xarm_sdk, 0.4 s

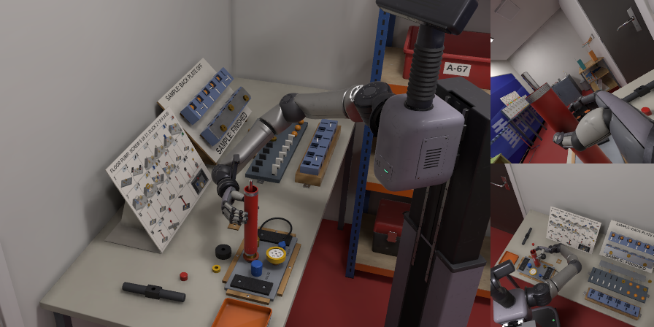R 439 -128 183, -57 82 -5, 82 57 -1, 33, tips 12 12 105, 18 58 105, 3 58 105, -11 59 102. Base. Camera 814 1074 1126, -25 -81 -53, -96 29 0
arm.set_servo_cartesian([439.2, -128.3, 183.0, -164.5, -86.9, 109.0])
arm.set_gripper_position(352)
arm.move_thumb(12.1, 11.7, 104.6)
arm.move_index(17.8, 57.6, 104.9)
arm.move_middle(3.0, 57.8, 105.3)
arm.move_ring(-11.1, 58.6, 102.3)
base.move(0.0, 0.0, 0.0)

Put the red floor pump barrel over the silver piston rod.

arm.set_servo_cartesian([437.4, -129.5, 177.1, -164.7, -86.9, 109.2])
arm.set_gripper_position(197)
arm.move_thumb(12.1, 20.8, 103.7)
arm.move_index(17.9, 54.5, 104.2)
arm.move_middle(3.5, 54.3, 104.2)
arm.move_ring(-11.1, 57.4, 102.1)
base.move(0.2, 0.1, 0.0)
